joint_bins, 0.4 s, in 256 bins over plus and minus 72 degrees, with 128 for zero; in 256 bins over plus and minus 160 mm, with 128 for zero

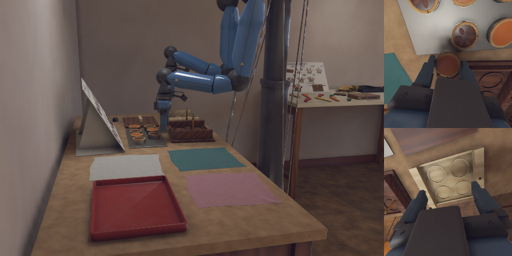R joints 12 -7 122 0 -114 -12, 369 -276 155, 0 0 -100, 0 -100 0, 94. L joints -15 1 97 0 -98 3, 434 124 69, 1 0 -100, -20 -98 -1, 52. Torso joints 802. Base. Camera 546 1728 460, -14 -96 -24, -99 14 1

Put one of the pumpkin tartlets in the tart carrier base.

128 128 128 128 128 128 255 122 125 134 128 125 121 137 128 128 128 128
